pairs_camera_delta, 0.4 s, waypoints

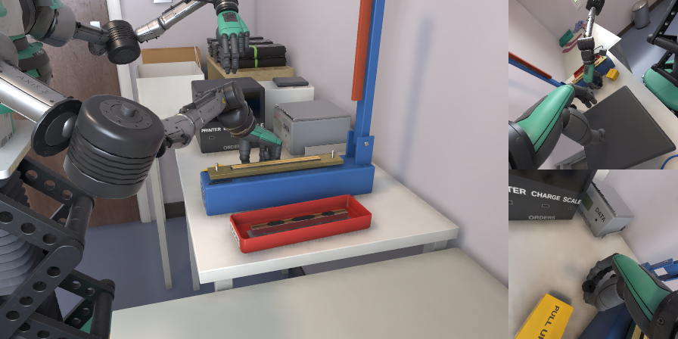R 7 6 906, 1 91 42, 72 -29 63, 21, tips 15 25 125, 24 63 126, 7 61 125, -10 40 66, -21 40 59. L -69 -274 1037, 2 91 42, -25 -40 88, 54, tips 15 -12 124, 24 -81 125, 6 -82 125, -10 -40 66, -22 -39 60. Base. Camera 406, -1 -91 -42

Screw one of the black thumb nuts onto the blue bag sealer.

R: position x=+0 y=-1 z=-1 grip=-16 thumb thumb_x=+1 thumb_y=+9 thumb_z=-2 index index_x=-1 index_y=-3 index_z=-1 middle middle_x=-1 middle_y=-5 middle_z=-2 ring ring_x=+0 ring_y=+0 ring_z=-5 little little_x=+1 little_y=+0 little_z=-3 | L: position x=+0 y=+0 z=+0 grip=-1 thumb thumb_x=+0 thumb_y=+1 thumb_z=+0 index index_x=+0 index_y=+0 index_z=+0 middle middle_x=+0 middle_y=+0 middle_z=+0 ring ring_x=+0 ring_y=+0 ring_z=-1 little little_x=+0 little_y=+0 little_z=+0 | base forward=+0 left=+0 turn_left=+0.0
